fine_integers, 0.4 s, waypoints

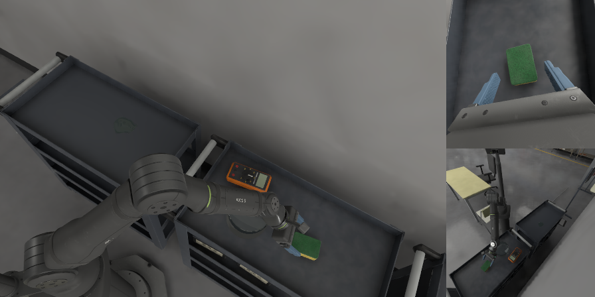R 727 -66 70, 56 -38 -73, -56 -83 0, 92. Camera 349 -269 1102, 18 49 -85, 97 -25 6
72694,-6632,7022,26221,-8035,10298,9174

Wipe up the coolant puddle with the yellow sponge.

73001,-6800,6323,26194,-8091,10287,9174
